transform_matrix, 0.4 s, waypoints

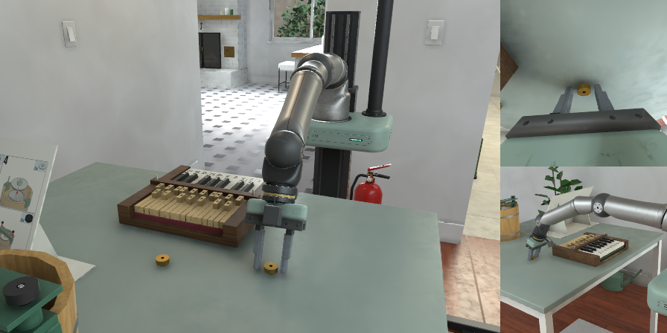R 856 57 17, 42 3 -91, -7 100 0, 41. Base. Camera 1494 266 464, -87 -34 -34, -37 93 0
matrix: -0.905 -0.067 0.419 0.856 -0.060 0.998 0.030 0.057 -0.420 0.002 -0.907 0.017; gripper: 0.041
base: 0.000 0.000 0.000

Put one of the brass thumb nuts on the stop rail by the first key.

gripper: 0.013
